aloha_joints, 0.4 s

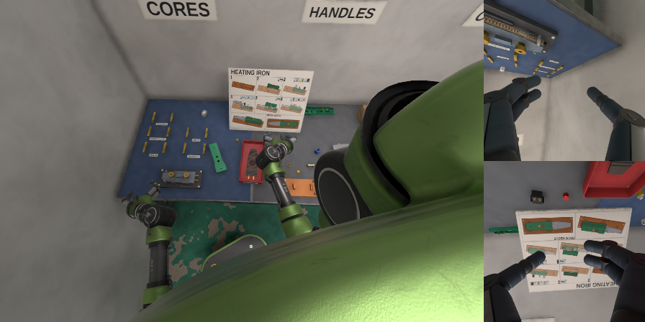R joints 13 -16 103 -63 -62 -36, 476 -430 150, 72 -39 -57, 46 89 -3, 53, tips 0 -36 133, 12 35 134, -12 35 134. L joints -19 -17 104 -63 -62 -36, 519 194 149, 82 -5 -57, 8 100 2, 70, tips 0 44 144, 12 -43 145, -12 -43 145. Torso joints 750. Base. Head -28 63. Camera 87 -30 945, 40 -21 -89, -48 -88 0
[-0.327, -0.304, 1.822, -1.096, -1.082, -0.622, 0.55, 0.000, 0.044, 0.144, 0.012, -0.043, 0.145, -0.012, -0.043, 0.145, 0.220, -0.281, 1.803, -1.105, -1.086, -0.624, 0.42, 0.000, -0.036, 0.133, 0.012, 0.035, 0.134, -0.012, 0.035, 0.134, 0.750, 0.000, 0.000, 0.000, -0.497, 1.104]

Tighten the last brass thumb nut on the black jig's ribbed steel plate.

done
